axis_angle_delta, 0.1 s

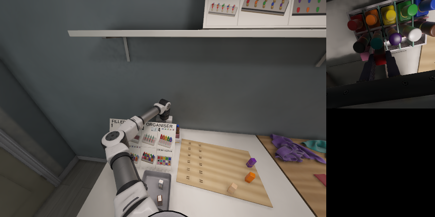R 838 61 111, 0 0 -100, -3 -100 0, 22. Base. Camera 258 9 712, 82 8 -57, 10 -99 0

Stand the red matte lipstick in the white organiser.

position: 0.0 0.1 -2.0; gripper: 0.0
base: 0.0 0.0 0.0
